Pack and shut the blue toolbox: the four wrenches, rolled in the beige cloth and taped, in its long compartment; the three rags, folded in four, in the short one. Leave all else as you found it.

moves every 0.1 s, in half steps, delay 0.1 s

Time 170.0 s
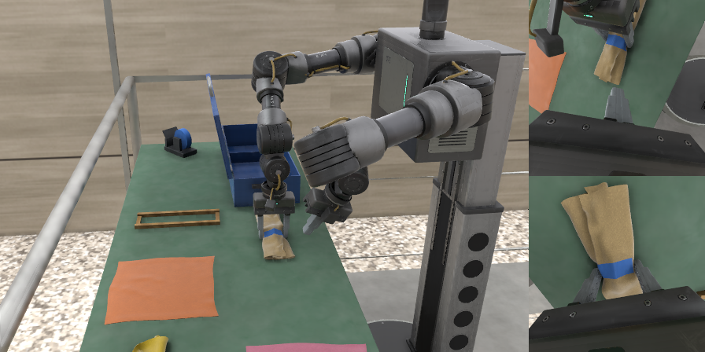C524 R505695577499600500401499489066e503590627 L526675550454585525588540524000e528593480

R500500500500500500508
hold
hold
R500500506
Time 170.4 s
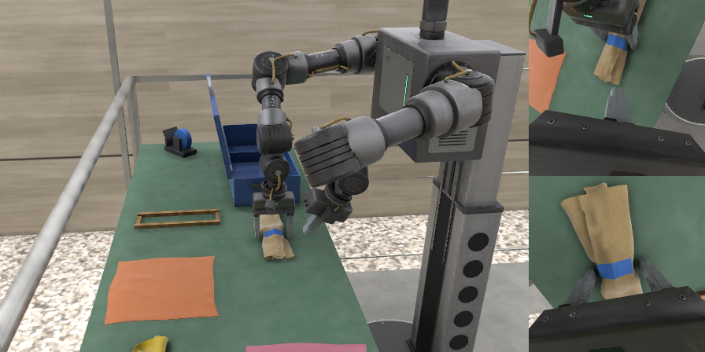C524 R505695577499600500401499489078e503590627 L526675550454585525588540524000e528593480

R499500511
R498500515
R498500517500500500504
R500500516
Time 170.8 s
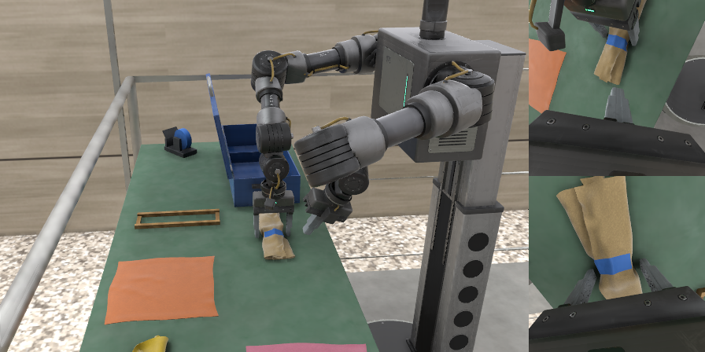C524 R505696580499600500401499489078e502590629 L526675550454585525588540524000e528593480

R499500513
R500500506500500500497
R501500502
hold
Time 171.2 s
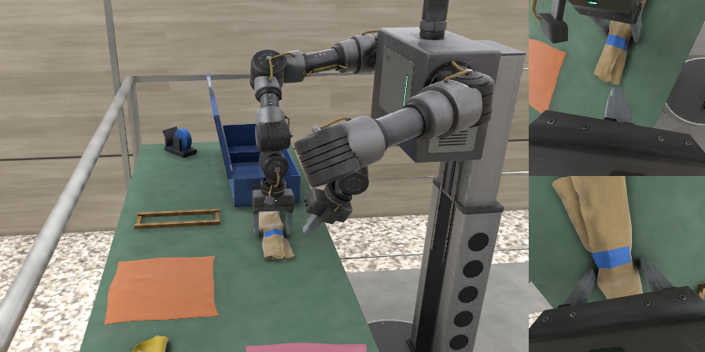C524 R505696582499600500401499489080e501590631 L526675550454585525588540524000e528593480

R500500500500500500497
hold
R500502500500500500493
hold
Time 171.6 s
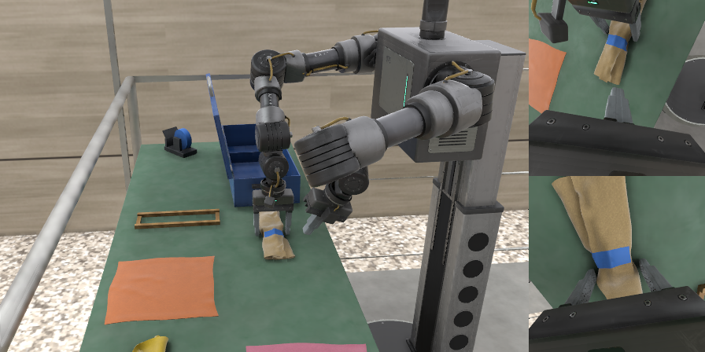C524 R505696582499600500401499489070e501590631 L526675550454585525588540524000e528593480

hold
R500500500500500500495
hold
hold
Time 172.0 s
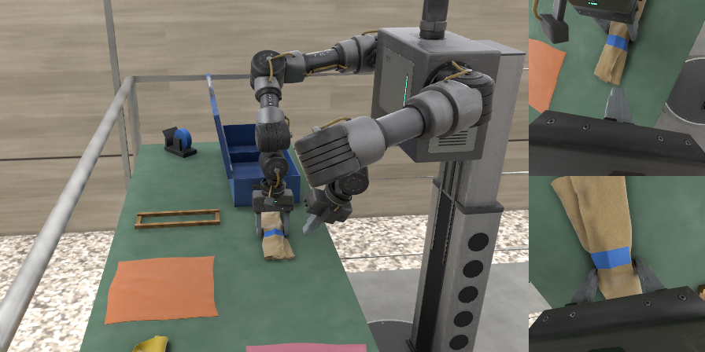C524 R505696582499600500401499489065e501590631 L526675550454585525588540524000e528593480

hold
hold
hold
hold
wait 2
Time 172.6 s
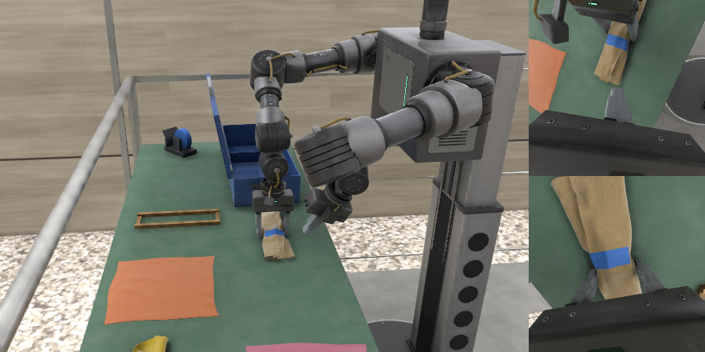C524 R505696582499600500401499489065e501590631 L526675550454585525588540524000e528593480

hold
hold
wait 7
R501500502500500500493
hold
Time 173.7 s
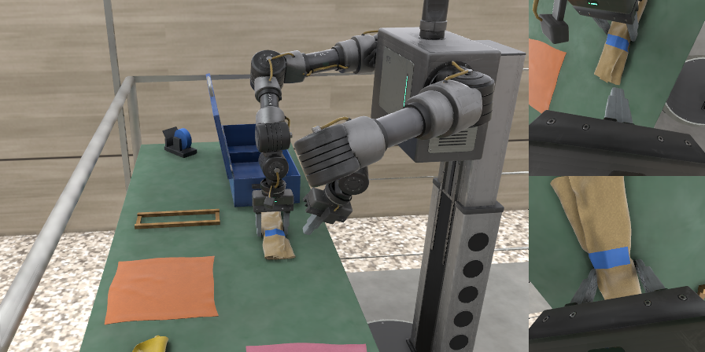C524 R505696582499600500401499489065e501590631 L526675550454585525588540524000e528593480

R500500500
hold
hold
hold
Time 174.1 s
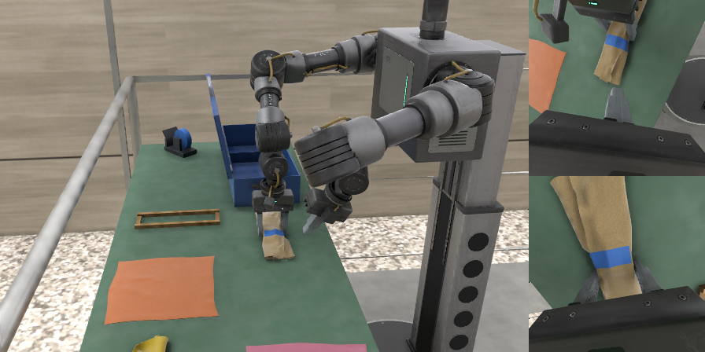C524 R505696582499600500401499489058e501590631 L526675550454585525588540524000e528593480

hold
hold
hold
hold
hold
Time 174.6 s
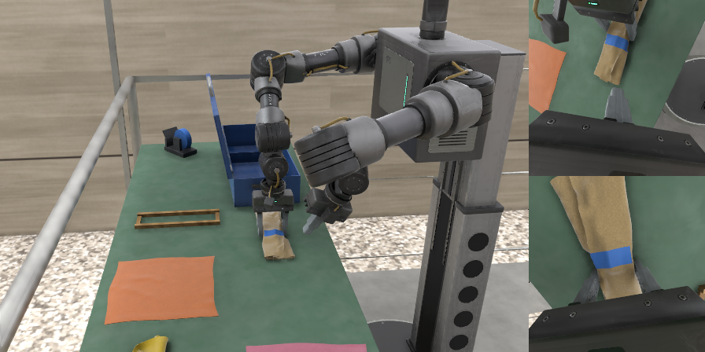C524 R505696582499600500401499489058e501590631 L526675550454585525588540524000e528593480

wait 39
R500500500500500500493
hold
hold
hold
hold
hold
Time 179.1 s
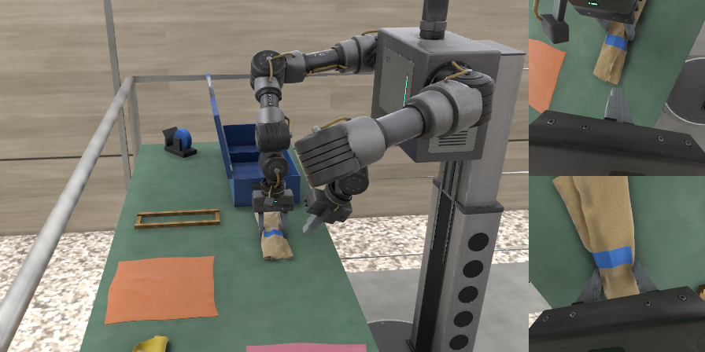C524 R505696582499600500401499489051e501590631 L526675550454585525588540524000e528593480

hold
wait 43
R500500500500500500493
hold
hold
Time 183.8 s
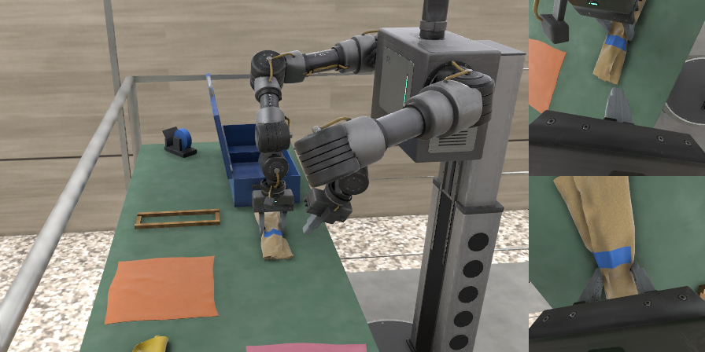C524 R505696582499600500401499489046e501590631 L526675550454585525588540524000e528593480

hold
R502500499500500500492
hold
R502500499500500500490
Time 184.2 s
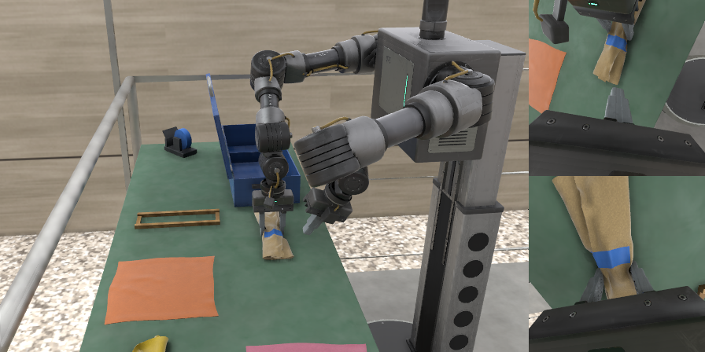C524 R505696582499600500401499489044e501590631 L526675550454585525588540524000e528593480

hold
hold
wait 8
R499502502
hold
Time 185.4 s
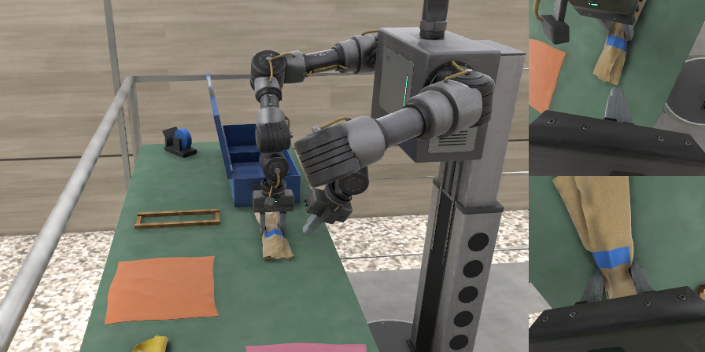C524 R505696582499600500401499489044e501590631 L526675550454585525588540524000e528593480

hold
R500502500
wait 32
R500500500
R500498500
R500494500
R500488500
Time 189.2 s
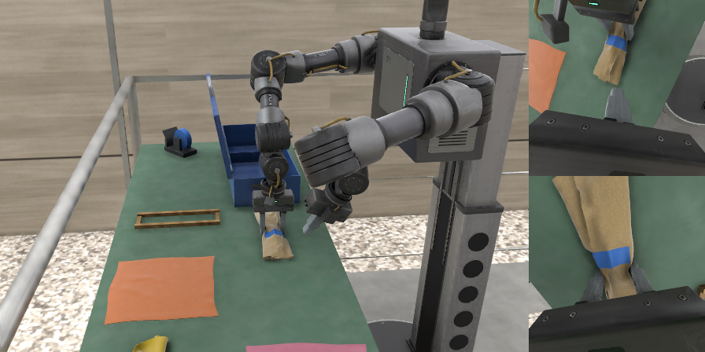C524 R505696582499600500401499489044e501590631 L526675550454585525588540524000e528593480

R500480500
R500476500
R500472500
R500474500
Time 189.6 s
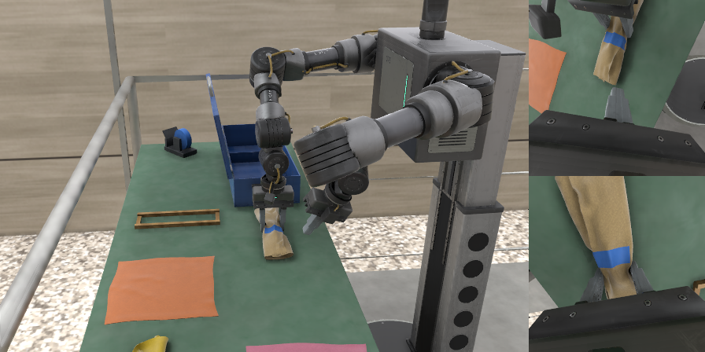C524 R505692582499600500401499489044e501588632 L526675550454585525588540524000e528593480

R502480499
R500486500
R500490500
hold
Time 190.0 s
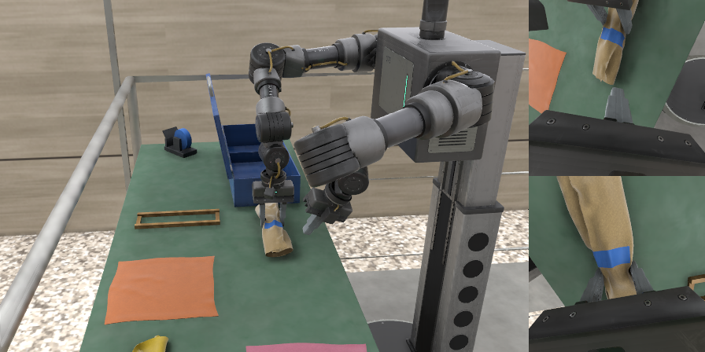C524 R505689582499600500401499489044e501585632 L526675550454585525588540524000e528593480

hold
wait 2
R501486502
R501474502
R500464500e499468502
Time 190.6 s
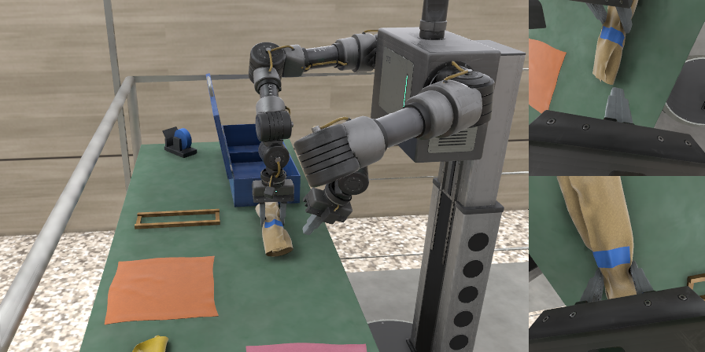C524 R505688582499600500401499489044e501584633 L526675550454585525588540524000e528593480

R502458499e499462502
R502450499
R502448499
R500446500
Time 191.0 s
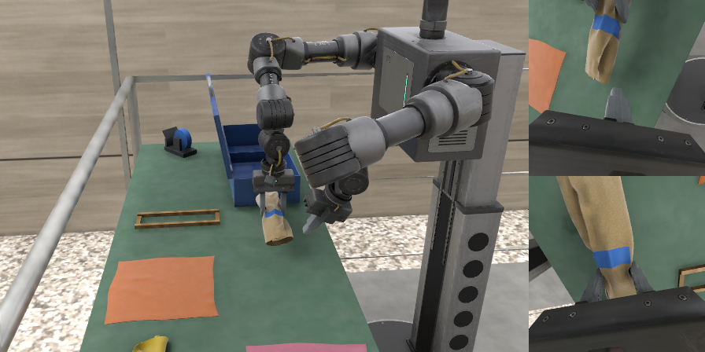C524 R505679582499600500401499489044e500577633 L526675550454585525588540524000e528593479

R501448502
R500452500
R501456502
R500458506
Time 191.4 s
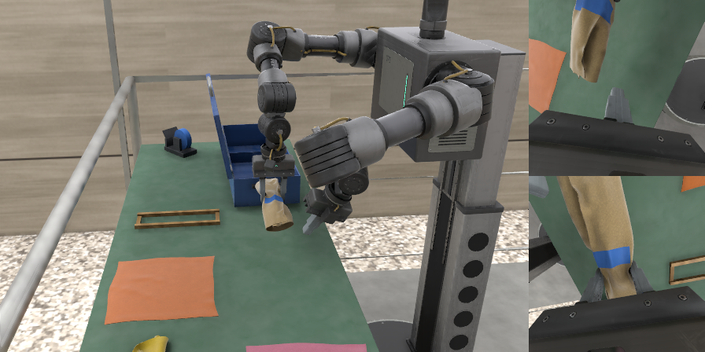C524 R505668582499600500401499489044e500570635 L526675550454585525588540524000e528593479

R500462516
R497466528e499470529
R496472538e498472538
R495480543e497480542
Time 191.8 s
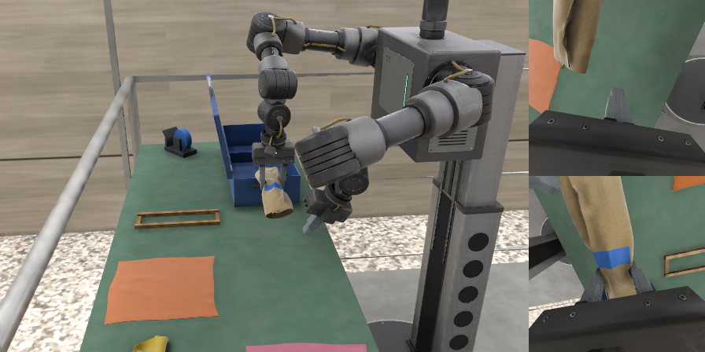C524 R505660585499600500401499489044e500564640 L526675550454585525588540525000e528593480

R495490545e495490545
R495496551e495494551
R493496558e496496555
R493496566499498498500e498494563
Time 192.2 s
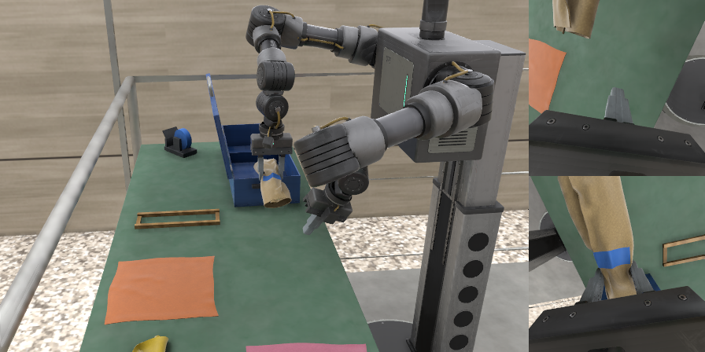C524 R503658595499600500401499489044e499561649 L526675550454585525588540524000e528593480

R492498572e500496570
R492498579e504492578
R491498583
R490498586
